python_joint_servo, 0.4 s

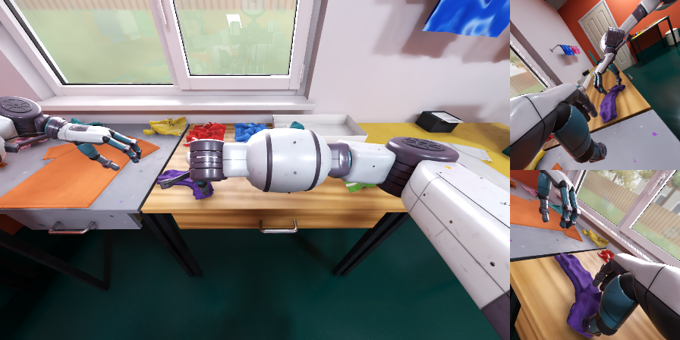R joints 114 20 -88 115 32 -76 74, 685 188 795, 18 10 -98, 88 42 21, 67, tips 21 12 153, 30 100 154, 6 100 155. L joints 103 73 -65 82 138 -74 -79, 725 456 846, 7 -33 -94, -20 92 -34, 60, tips 21 -18 153, 29 -98 155, 5 -98 155. Torso joints 265. Base. Head 0 42. Camera 266 0 1220, 74 0 -67, 0 -100 0
right.servo_j([1.992, 0.354, -1.530, 2.015, 0.559, -1.332, 1.291])
right.gripper.move(0.067)
right.move_thumb(0.021, 0.012, 0.153)
right.move_index(0.030, 0.100, 0.154)
right.move_middle(0.006, 0.100, 0.155)
left.servo_j([1.793, 1.276, -1.138, 1.429, 2.407, -1.293, -1.370])
left.gripper.move(0.060)
left.move_thumb(0.021, -0.018, 0.153)
left.move_index(0.029, -0.098, 0.155)
left.move_middle(0.005, -0.098, 0.155)
torso.move(0.265)
base.move(0.000, 0.000, 0.000)
head.move(0.001, 0.732)

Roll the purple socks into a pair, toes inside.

right.servo_j([1.976, 0.378, -1.535, 2.084, 0.409, -1.336, 1.342])
right.gripper.move(0.065)
right.move_thumb(0.021, 0.015, 0.153)
right.move_index(0.030, 0.099, 0.154)
right.move_middle(0.006, 0.101, 0.155)
left.servo_j([1.793, 1.276, -1.138, 1.429, 2.407, -1.293, -1.371])
left.gripper.move(0.061)
